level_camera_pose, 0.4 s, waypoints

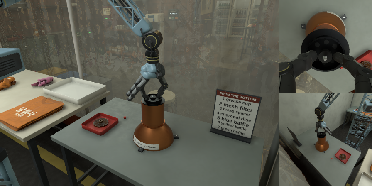R 53 430 899, 0 100 1, -98 0 -21, 36, tips 0 -31 176, 30 124 158, 0 28 178, -30 121 160. Camera 693, -1 42 91, 100 3 0
R513608475500600501402500479036t500500500i500500500m500500500r500500500

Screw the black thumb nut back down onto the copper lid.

R513607475500600500439500421036i500501500m500499500r500504496
